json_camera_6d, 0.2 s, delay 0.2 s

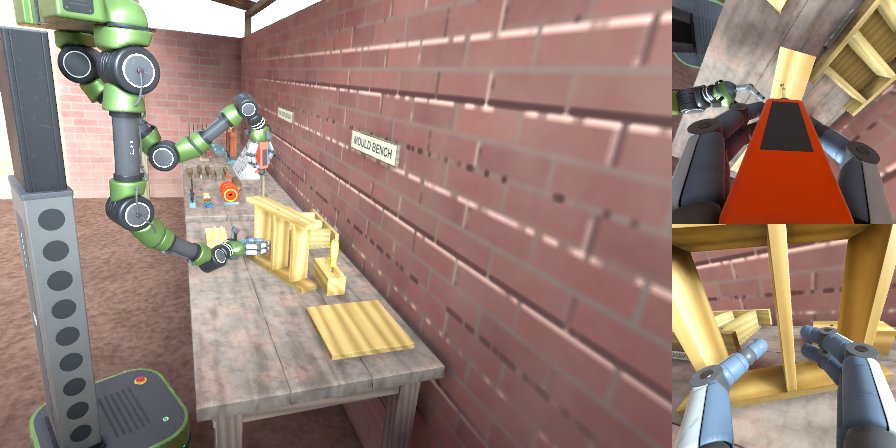R -281 74 1642, 82 -12 56, 56 31 -77, 36, tips 0 -27 145, 12 26 146, -12 26 147. L -293 -236 1673, -5 94 33, 64 -23 73, 35, tips 0 26 144, 12 -26 145, -12 -26 145. Base. Camera 745, 8 -95 -31
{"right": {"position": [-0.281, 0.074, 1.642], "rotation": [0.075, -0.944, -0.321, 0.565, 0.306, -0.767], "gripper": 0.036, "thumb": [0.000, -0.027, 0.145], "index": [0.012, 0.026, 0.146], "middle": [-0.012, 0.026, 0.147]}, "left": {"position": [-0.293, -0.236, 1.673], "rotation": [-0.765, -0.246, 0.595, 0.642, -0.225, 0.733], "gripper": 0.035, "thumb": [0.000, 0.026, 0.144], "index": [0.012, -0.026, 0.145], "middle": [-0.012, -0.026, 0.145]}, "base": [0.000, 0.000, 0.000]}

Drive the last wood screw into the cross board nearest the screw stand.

{"right": {"position": [-0.280, 0.075, 1.644], "rotation": [0.079, -0.945, -0.318, 0.565, 0.305, -0.767], "gripper": 0.037, "thumb": [0.000, -0.028, 0.145], "index": [0.012, 0.026, 0.146], "middle": [-0.012, 0.026, 0.147]}, "left": {"position": [-0.298, -0.205, 1.683], "rotation": [-0.759, -0.264, 0.595, 0.646, -0.192, 0.739], "gripper": 0.020, "thumb": [0.000, -0.006, 0.130], "index": [0.012, 0.000, 0.137], "middle": [-0.012, 0.000, 0.137]}, "base": [0.000, 0.000, 0.000]}
